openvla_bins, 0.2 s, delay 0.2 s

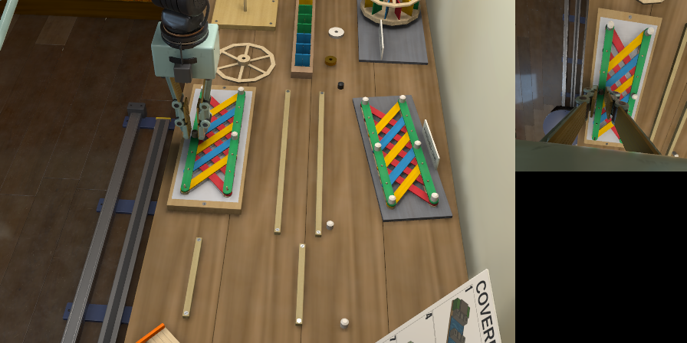R -136 -96 1493, 1 69 73, 100 6 -6, 19. Camera 1079, 0 -69 -73

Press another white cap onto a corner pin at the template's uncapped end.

128 123 122 128 128 128 37
